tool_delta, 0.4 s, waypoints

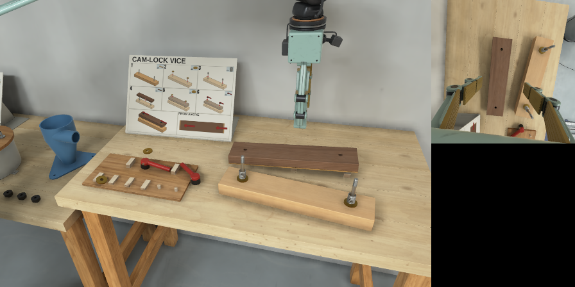R 233 464 862, 4 100 -2, -29 -1 -96, 122. Camera 1490, -2 55 84, 100 4 0

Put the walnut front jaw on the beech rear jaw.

R518481535502503497500
